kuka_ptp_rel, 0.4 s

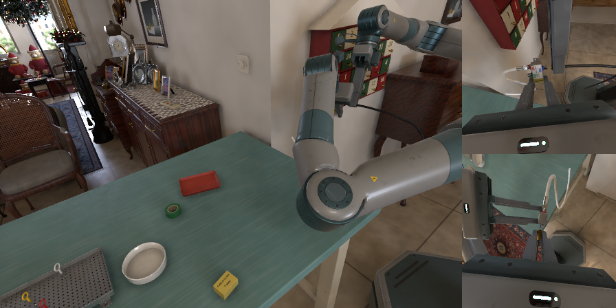R joints 103 -6 -74 86 -68 81 -111, 439 274 274, -21 38 -90, 40 -80 -44, 11. L joints 38 77 -9 128 -66 76 -15, 472 316 243, 31 -64 -70, -89 -45 2, 24. Torso joints 600. Camera -71 964 580, 78 -35 -51, -46 -88 -9

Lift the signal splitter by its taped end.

R: GRIP(0.0)
L: GRIP(0.9)
